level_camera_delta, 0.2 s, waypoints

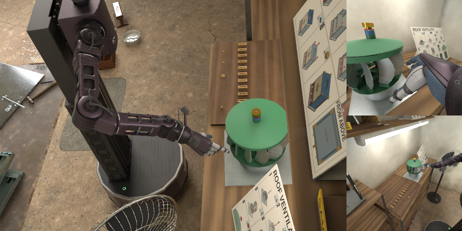R -54 1204 815, 64 72 27, 56 -19 -81, 61, tips 13 -11 103, 13 89 104, 6 37 63, -8 34 56, -18 32 50. Base. Camera 1356, -14 77 62, 98 18 0

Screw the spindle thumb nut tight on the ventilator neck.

R484501511494498500499t500500500i500500500m500500500r500500500l500500500 B500500500
